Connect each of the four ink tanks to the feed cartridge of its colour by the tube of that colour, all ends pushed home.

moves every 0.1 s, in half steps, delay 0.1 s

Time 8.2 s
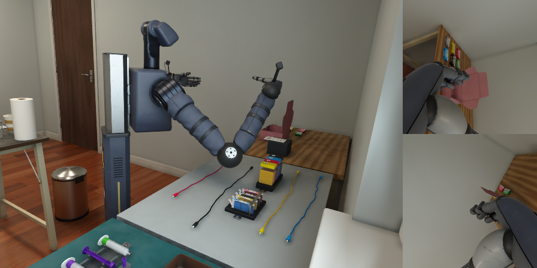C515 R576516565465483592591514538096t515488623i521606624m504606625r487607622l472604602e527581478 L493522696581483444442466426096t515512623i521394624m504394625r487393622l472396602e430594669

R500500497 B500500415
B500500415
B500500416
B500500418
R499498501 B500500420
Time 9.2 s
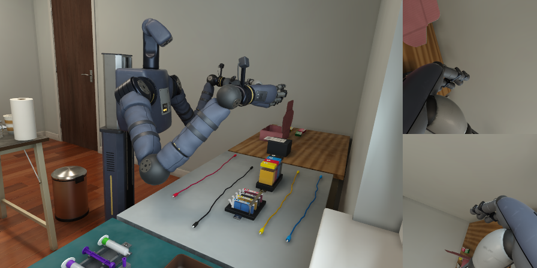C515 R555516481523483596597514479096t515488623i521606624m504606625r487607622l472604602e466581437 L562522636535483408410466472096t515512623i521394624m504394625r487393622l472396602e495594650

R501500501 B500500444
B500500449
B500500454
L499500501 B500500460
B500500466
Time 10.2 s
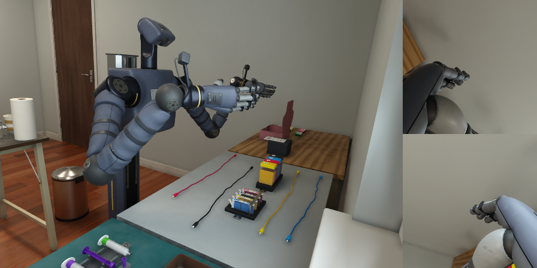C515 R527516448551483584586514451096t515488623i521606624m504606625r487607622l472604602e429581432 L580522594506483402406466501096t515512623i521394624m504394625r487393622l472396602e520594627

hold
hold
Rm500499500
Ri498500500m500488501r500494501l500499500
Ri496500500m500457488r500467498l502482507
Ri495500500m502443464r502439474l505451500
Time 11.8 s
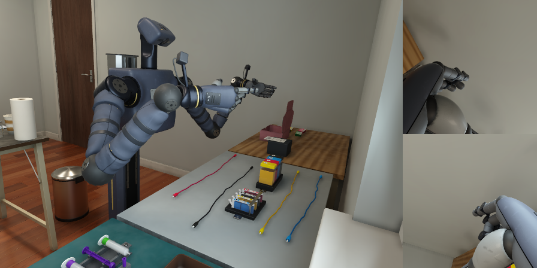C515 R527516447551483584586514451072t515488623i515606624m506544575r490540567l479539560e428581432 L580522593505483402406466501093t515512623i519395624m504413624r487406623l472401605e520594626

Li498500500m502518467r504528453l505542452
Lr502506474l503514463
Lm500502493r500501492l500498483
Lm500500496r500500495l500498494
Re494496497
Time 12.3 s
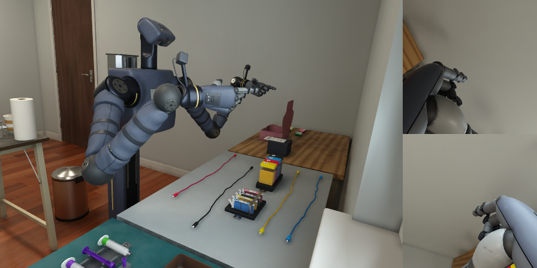C515 R527516447551483584586514451072t515488623i515606624m506544575r490540566l479539560e428581432 L580522593505483402406466501072t515512623i515395624m506457576r490460570l478461562e520594626

Re481486488
Re473478482
R500498500503500500500t500505501i500496501e474476481 L499500499t500495501i500504501
R507490498516498498500t500512502i500489502e487482487 L500500497503500506500t500488502i500511502
R515480496528494497500t500513501i500487501 L500500497503502511500t500487501i500513501
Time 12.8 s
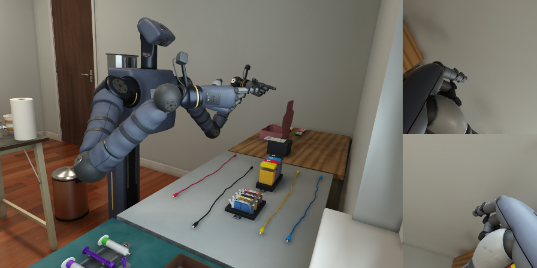C515 R527515447551481584586515451067t515491624i515602625m506544575r490540566l479539560e423576428 L580522593505483402406465501067t515509624i515398625m506457575r490460566l478460559e520594627

R522472491542492497500t500511498i500487495 L500500497506502517500t500489498i500513495
R528470488551490496500t500510492i500489489 L498502493507502521500t500490492i500511489
R528470483555488498500t500512485i501488483 L496504485507502527500t500488485i501512483
R528472477558488498500t501510485i501490488 L493506476509504531500t501490485i501510488
R529476473559490499500t501511490i501490494 L491510466510504532500t501489490i501510494
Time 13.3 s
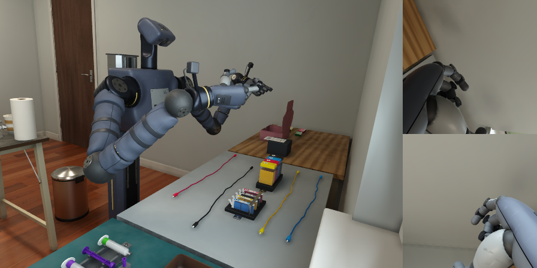C515 R532507444544450575590529467037t516510617i516581614m506544575r490540566l479539560e431579431 L580523591506489401413450500037t516490617i516419614m506457575r490460566l478460559e522590632

R532480470559490499500t501511495i501490498 L489512459512504534500t501489495i501510498
R533482468558488501500t501509498i502488499 L486516451512504534500t501491498i502512499
R535486464558488501500t501509499i501495500 L485518446512504534500t501491499i501505500
R535494461559490502500i500495500 L485520441510504532500i500505500
R538500461559490502500t500505500 L485520435510502532500t500495500
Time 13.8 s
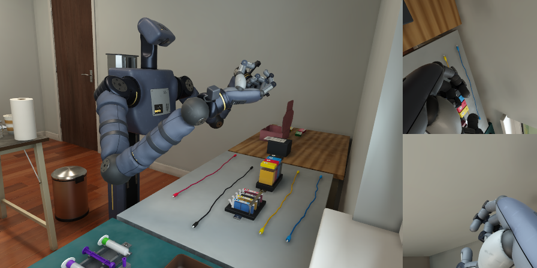C515 R541501434538417542592540496014t517526606i518565607m506544575r490540566l479539560e442582436 L577527579504501400433426497014t517474606i518435607m506457575r490460566l478460559e526581639

R539504460559490502500t499499500i500496499m500500499 L483522431510504532500t499501500i500504499m500500499r500499499e516452527
R539508460558490503500t501508496i503487494m500500497r500500498l500500498 L482524430512504531500t501492496i503513494m500500497r500499498l501500498e516446529
R540516461558490503500t500502500i500499500m501500500r500499500l500500499 L481528431512504531500t500498500i500501500m500499500r500499500l501500500
R540520458558490503500t501509497i501493497m500500499r500500499l500500499 L480526428509504531500t501491496i501507497m500500499r500500499l500500499
R543528458558492503500t500498502i498506503m500500502r500500501l500500501 L483526425508504530500t500502502i498494503m500500501r500500501l500501501
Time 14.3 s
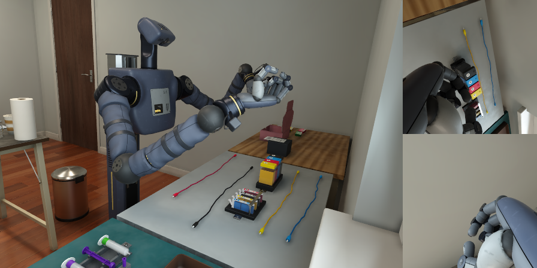C515 R552502422538408496589536527001t518534604i520556605m506543573r490540565l479539559e449582440 L572534561500512401458410489001t518466604i520444605m506456573r490459565l479460558e531569644

R543534458558492503500 L483526425509502528500
R542538463559492505500m500500501 L482526427509502528500m500500501l500500501
R542542465559494505500 L480528428509504528500
R542550465559496505500 L480528428510504527500
R542556468559496505500 L483528428510502527500
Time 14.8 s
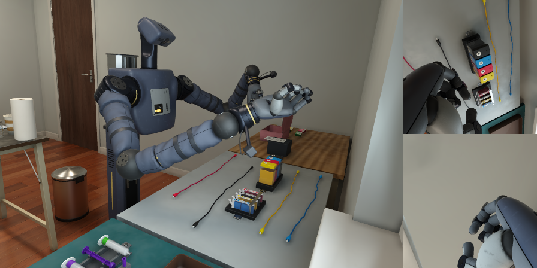C515 R564512410543424451586518548005t518532606i518562608m506543574r490540566l479539560e452577438 L567542541493519402483403483005t518468606i518439608m506456574r490459566l479461560e541565633

R541560470559498505500 L483528428509502528500
R539564474559498505500 L482528427507504527500
R536568480559500505500 L480528428507504527500e519498443
R535568484557502505500 L482528432509502525500e516494449
R527560490548504505500 L486524445509502522500e512496453
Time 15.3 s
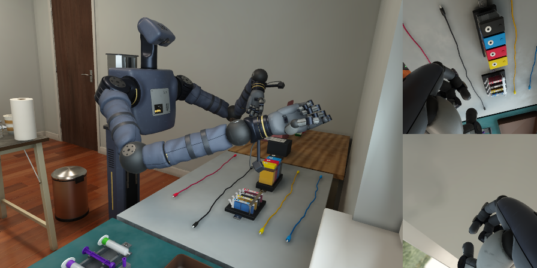C515 R575530401547463420584492553006t518532606i518562608m506543574r490540566l479539560e456571435 L562550521485524404508404475005t518468606i518438608m506456574r490459566l479461560e548566615

R520550494540504502500 L489520453506502520500e509492467
R515546496535504504500 L487518456505502518500e518450504
R517558497543506505500 L486520451507502521500e526420514
R520570500551510505500 L488528444509502525500e524426493
R520582503555512506500 L488532435509502531500e518454462
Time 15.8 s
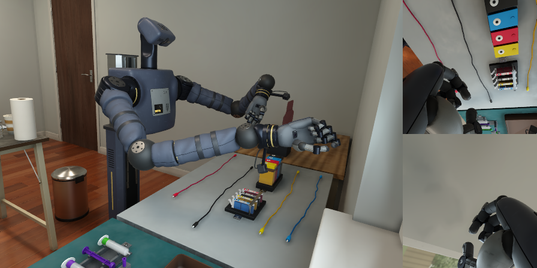C515 R581547398544500410587476543006t518532606i518562608m506543574r490540566l479539560e461570438 L559556507478527406526409468006t518468606i518438608m506456574r490459566l479461560e553556610

R516586504558516506500 L486534431509502534500e512476442
R507584507555520506500 L486532437512502534500e506494431
R502584513554522508500 L485530441510504532500e500506428
R496582516554524508500 L486528448510504532500
R492578517551528508500e529498528 L489528453510502532500
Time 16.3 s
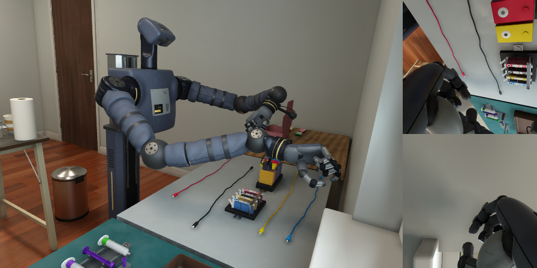C515 R583574401526552419594467509006t518532606i518562608m506543574r490540566l479539560e471572448 L554565489466527410553426458006t518468606i518438608m506456574r490459566l479461560e556551590

R485576519550532509500e527496526 L491526461509502531500
R479572522547536509500e527496529 L492522468509502528500
R474566524544538509500 L494518477509502525500
R472558526540538511500 L497514486509502522500
R471548525534536511500 L498512490506502520500
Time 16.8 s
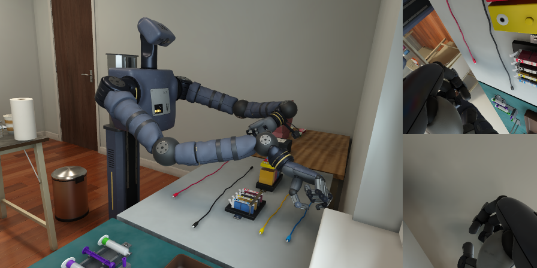C515 R577595408499584446592480466006t518532606i518562608m506543574r490540566l479539560e478571456 L552571480457524413569447451006t518468606i518438608m506456574r490459566l479461560e553554577

R473538522527534509500 L498510493504502515500
R478528517521528507500 L500508497503500511500
R482518513514520505500 L500504500503500508500
R489510509507512504500 L500502500503500506500
R494502503
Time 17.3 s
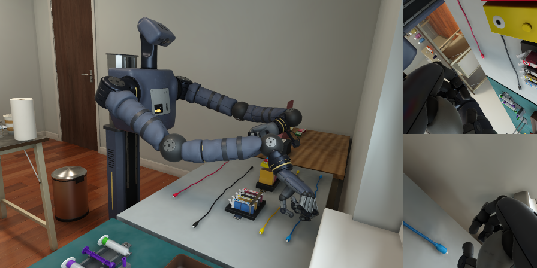C515 R570604413481593467581496441006t518532606i518562608m506543574r490540566l479539560e481570460 L552573479454522414575458449006t518468606i518438608m506456574r490459566l479461560e551555573

R499500499501500501500
R499500499
hold
R499514501
R496534501500502500500
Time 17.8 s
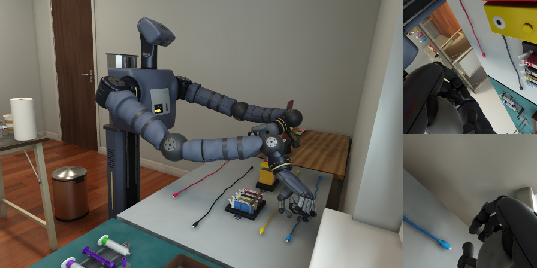C515 R569604413480593468581497441006t518532606i518562608m506543574r490540566l479539560e481569460 L552573479454522414575458448006t518468606i518438608m506456574r490459566l479461560e551555572

R494554500
R494564500500502500500
R497558500
R501542501
R501524501
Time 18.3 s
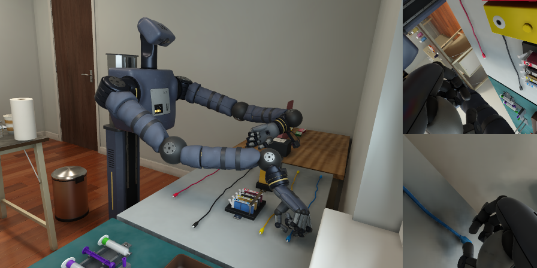C515 R568618413480593469580497440006t518532606i518562608m506543574r490540566l479539560e481573462 L552573479454522414575458449006t518468606i518438608m506456574r490459566l479461560e551555572

R499508501
hold
R500506500500500500500
hold
Rt500501501i500499501
Rt500504501i500496501
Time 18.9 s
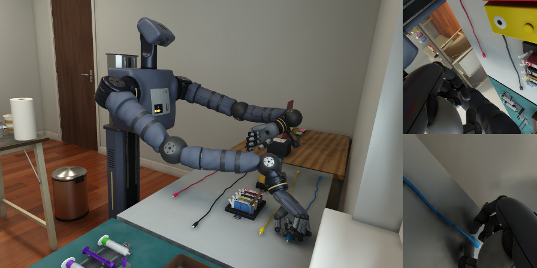C515 R569619414480593469580496440005t517532606i518562607m506543574r490540566l479539560e481573462 L552573479454522414575458449006t518468606i518438608m506456574r490459566l479461560e551555572

hold
Rt501503500i501495500
Rt501502500i501495500
Ri500495500
R497506500t501504497i501494497m500500499r500500499l500500499
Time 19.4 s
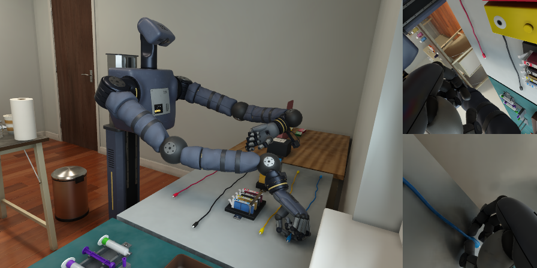C515 R569619413481593468580496440000t517536607i519557608m506543574r490540566l479539560e481573462 L552573479454522414575458449006t518468606i518438608m506456574r490459566l479461560e551555572

Rt502514490i503486490m500500497r500500497l500500497
Rt504523483i505479483m500500497l501500497
R497498500t504522485i505479485m500500497r500500497
R497490500i504480487m500500497r500500497l501501498
R499474499t503518489i504482489m500500497l501501498
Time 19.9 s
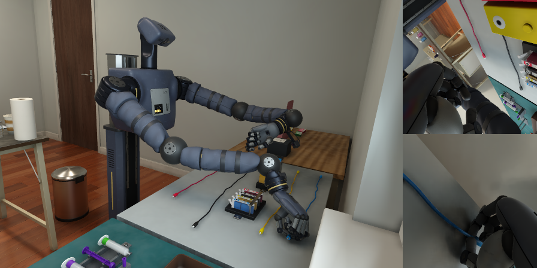C515 R568620414480593469580497440000t518539604i519553605m506543570r490540563l479539556e480573462 L552573479454522414575458449006t518468606i518438608m506456574r490459566l479461560e551555572

R500456500t502516491i503485491m500500497r500500497l500500498
R500462500t502513493i503488493m500500497l500500498
R500482500t501510495i502490495m500500497r500501497l500500498
Ri502489494m500500497r500501497l500501498
Rt502511494l500501498
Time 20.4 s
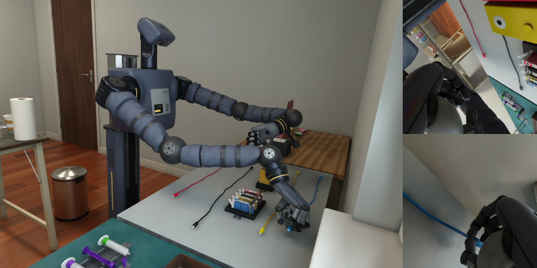C515 R568613413480593469580497440000t517539605i519553607m507543566r490540559l479540553e480573461 L552573479454522414575458449006t518468606i518438608m506456574r490459566l479461560e551555572

Rm500501498r500501498
hold
hold
R489490506501504493500m500501499r499502499l500501499 L499500499
R476476513504510484500 L499500496
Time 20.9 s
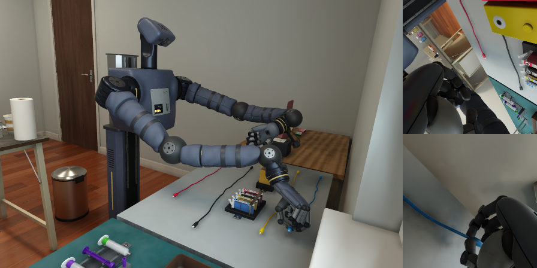C515 R568612414480593469579496439000t517538605i520553607m507544563r490542556l478541551e480572461 L552573479454522414575458449006t518468606i518438608m506456574r490459566l479461560e551555572

R456462522507516473500t502512493 L496500493
R441448529509520464500t502515492i502486491e425564477 L494498492
R428446536512524459500t503518489i503483488e413558466 L494498489
R426448542513526455500t504520487i504481486e415556482 L493498487
R426454545512526453500t504522485i504480484 L493500485
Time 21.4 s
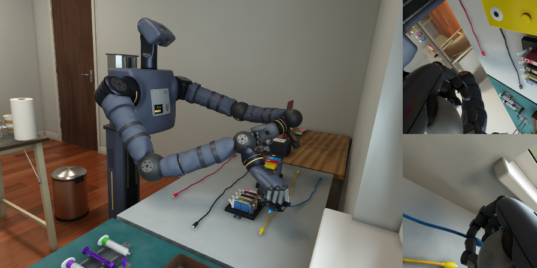C515 R555601421506597478564479426000t517539605i519553607m507545562r490543555l478542550e464587456 L551573476453522414575458448006t518468606i518438608m506456574r490459566l479461560e551555571

R427458546512526453500t504524482i505478482 L493500485
R431464545513528452500 L493498485
R436472543513528452500 L491498480
R440480542513528452500e438542541 L491498478
R447486540513528452500e440538542 L490498479
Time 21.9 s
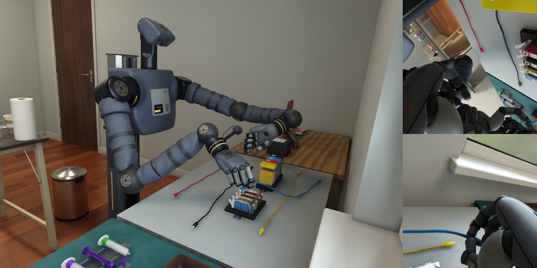C515 R536590434547587483527467409000t517539605i519553607m507545562r490543555l478542550e441605465 L549573471453522414575458448006t518468606i518438608m506456574r490459566l479461560e549554565

R454492539512526453500e441530538 L491498480
R462498539512526453500e444526538 L493500482
R472504534513528452500e450518529 L494500486
R482510533513526452500t504522485i505479484e458516535 L493500487
R493516527512526453500t504521486i504480485e469512532 L496498487
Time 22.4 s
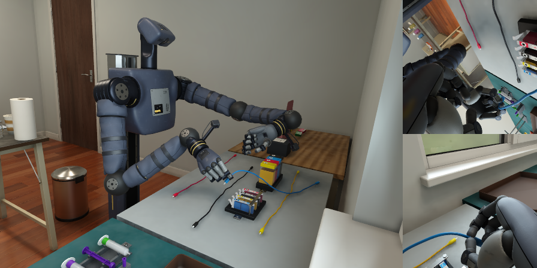C515 R528589444575561476490475404000t517539605i519553607m507545562r490543555l478542550e427611474 L547573466453522414575458448006t518468606i518438608m506456574r490459566l479461560e548553561

R502522524513528452500t503518489i503483488m500500499r500501499e482510524 L496498487
R513528518513526452500t503514493i503487492m500501499l500501499e497504511 L494500489
R524532512512524453500t503512494i502488493e513500501 L494500489
R531530505509522459500m500500501l501500500e527498504 L496500490
R531528502508520466500r500500501l501499501e533500518 L496500493
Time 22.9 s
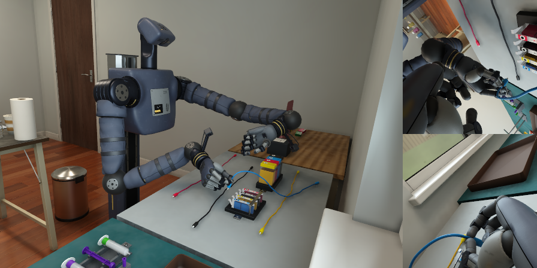C515 R532594447587532463463494407000t516539606i519553608m507546561r490544555l478543550e426612478 L546572464453522414575458449006t518468606i518438608m506456574r490459566l479461560e547552559

R530522501508516474500 L497500494
R525518502507510482500 L499498496
R517512500504506487500
hold
hold
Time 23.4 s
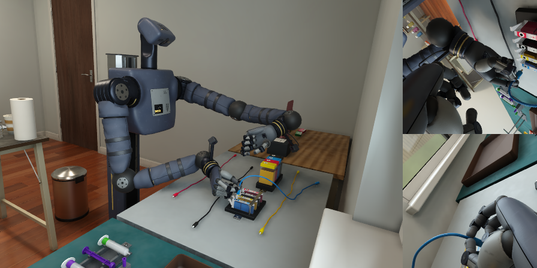C515 R538599447588517455453507412000t516539606i519553608m507545562r490544556l478542551e433612482 L545572462454522414575458448006t518468606i518438608m506456574r490459566l479461560e546552557

hold
hold
hold
hold
hold
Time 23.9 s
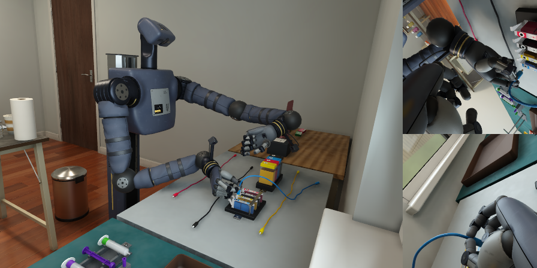C515 R538599447588517455453507412000t516539606i519553608m507545562r490544556l478542551e433612482 L545572462454522414575458449006t518468606i518438608m506456574r490459566l479461560e546552557

hold
R499504499503500503500
R500510497507500504500
R501512499
R500512500501500501500
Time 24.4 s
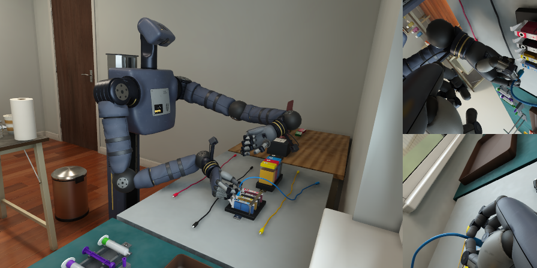C515 R538600447587520456453509412000t516539606i519553608m507545562r490544556l478542551e433612483 L545572462454522414575458449006t518468606i518438608m506456574r490459566l479461560e546552557

R497510500
R497510500
hold
Rt503514492i503487491
Rt503517490i503484489
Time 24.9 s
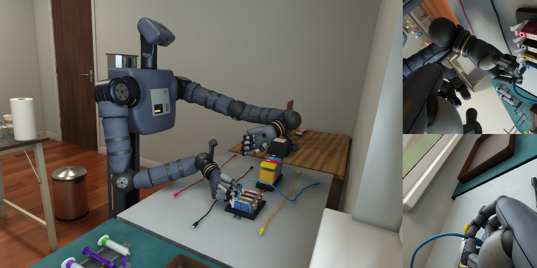C515 R538602447587520456453509412000t516539606i519553608m507545562r490544556l478542551e432613483 L545572462454522414575458449006t518468606i518438608m506456574r490459566l479461560e546552557

Rt504519488i504482487
R499506499t505522484i505479483
R494506497499500496500t505524482i505478481 L499500499
R491510497497500494500t505525481i505477480
R491516497
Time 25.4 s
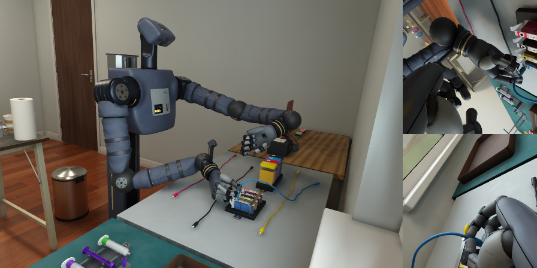C515 R537602447588518456454509412000t517539606i519552608m507545562r490544556l478542551e431613483 L545572462454522414575458449006t518468606i518438608m506456574r490459566l479461560e546552557

R494522497
R497530497501500504500
R497540497504500507500
R497548497506500511500
R494550497506502511500
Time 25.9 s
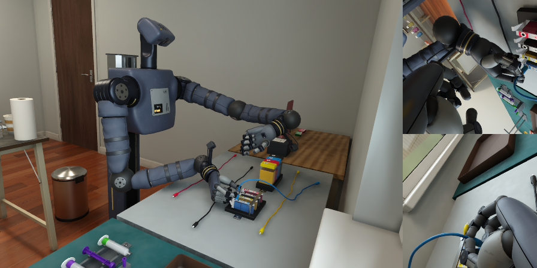C515 R537604447588518456454509412000t518539606i520552608m507545562r490544556l478542551e431613483 L545572463454522414575458449006t518468606i518438608m506456574r490459566l479461560e546552557

R496546499
R496544499
R497532500503500503500e489502495
R497520500500500500500
R497508500499500499500
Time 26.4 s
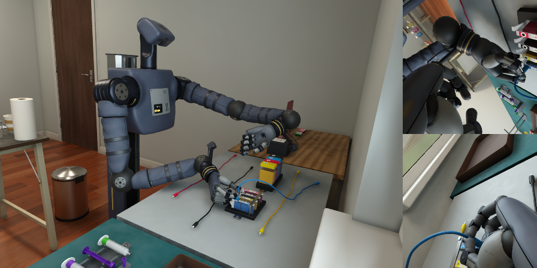C515 R537604447588519456454509412000t518539606i520552607m507545562r490544556l478542551e431613483 L545572463454522414575458449006t518468606i518438608m506456574r490459566l479461560e546552557

R497500500497500497500 L504500499
R497498500
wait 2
Rt504523483i504480484m500499501r500499501l500500501
Rt503512492i502491493m500499505r500498504l501499503
Rt501498500i499505499m500499508r500498507l501498506
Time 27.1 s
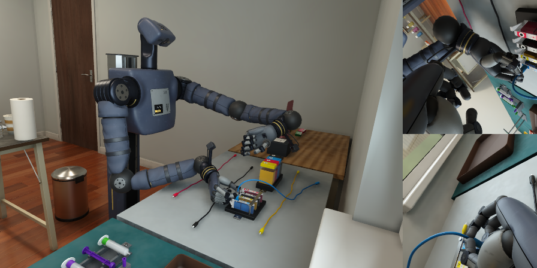C515 R537604447588518456454509412000t517539606i520552607m507545563r490543556l478542551e430613482 L545572462454522414575458449006t518468606i518438608m506456574r490459566l479461560e546552557

Rt501493501i499510500m500499509r500498508l501498507 L497500500
Rt501492502i499510500m500500503
Rt500494500i499507501m500500502r500499503l500499503
Rt500498499i500502500m500500502
Rt500501499m500500503 L501500501
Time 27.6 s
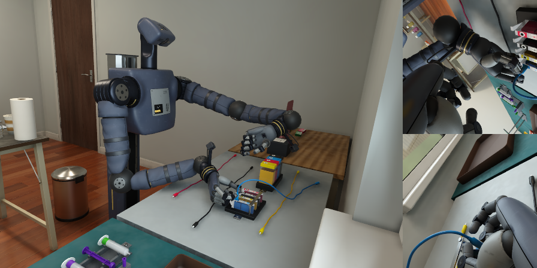C515 R537604446588518456454508412008t518531607i518563608m507544572r490540565l479539559e430613482 L545572462454522414575458449006t518468606i518438608m506456574r490459566l479461560e546552557

R492496506i500499500
R476490513500498503500 L501500504
R471476513496492513500 L502500507
R479460505491482530500e480494466 L503500508
R491450494487474543500e494488446 L504500510
